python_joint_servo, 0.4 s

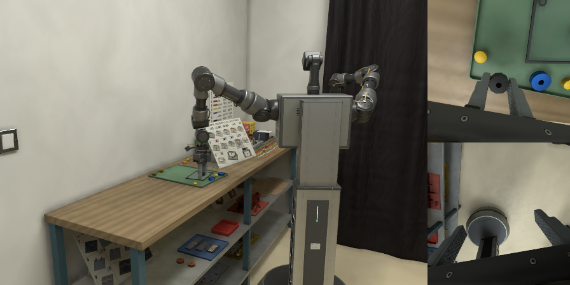R joints 123 28 -122 90 -74 29 148, 568 -273 256, 0 0 -100, 0 -100 0, 110. L joints 40 132 -113 131 -22 -7 -43, 0 575 62, 0 0 -100, 87 -50 0, 29. Torso joints 760. Base. Camera -1811 427 612, 98 5 -20, 5 -100 0
right.servo_j([2.151, 0.484, -2.138, 1.573, -1.299, 0.506, 2.583])
right.gripper.move(0.110)
left.servo_j([0.704, 2.302, -1.967, 2.292, -0.389, -0.127, -0.754])
left.gripper.move(0.029)
torso.move(0.760)
base.move(0.000, 0.000, 0.000)

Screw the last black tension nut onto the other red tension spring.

left.servo_j([0.560, 2.466, -1.666, 2.182, -0.509, 0.209, -0.035])
left.gripper.move(0.000)
